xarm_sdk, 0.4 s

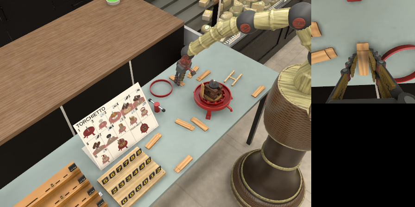R 753 -50 25, 21 -8 -97, 36 93 1, 31. Base. Camera 249 1228 1415, 31 -57 -76, -91 -42 -5
arm.set_servo_cartesian([753.4, -49.5, 25.1, 179.7, 13.1, 159.1])
arm.set_gripper_position(200)
base.move(0.0, 0.0, 0.0)

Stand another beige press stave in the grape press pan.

arm.set_servo_cartesian([754.1, -51.1, 24.3, 179.8, 13.1, 159.1])
arm.set_gripper_position(136)
base.move(0.0, -0.2, 0.0)
